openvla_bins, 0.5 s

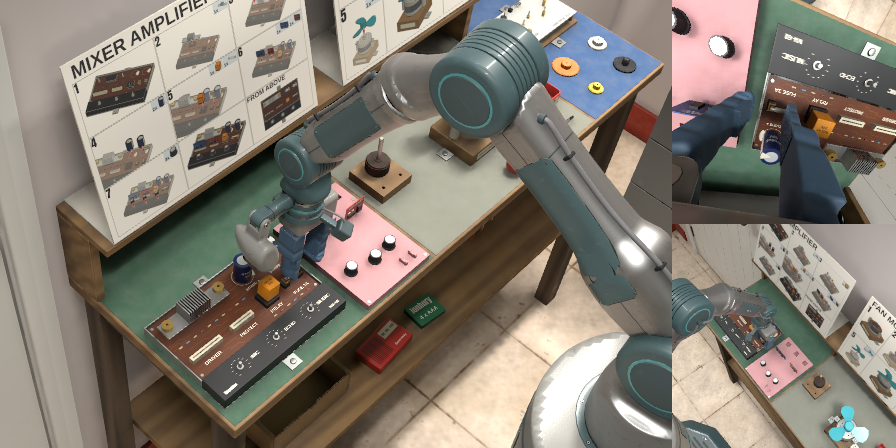R -69 68 1739, -13 67 73, -68 47 -56, 37. Base. Camera 1429, 8 -63 -77

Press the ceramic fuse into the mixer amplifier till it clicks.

131 131 139 135 134 124 106 128 128 128
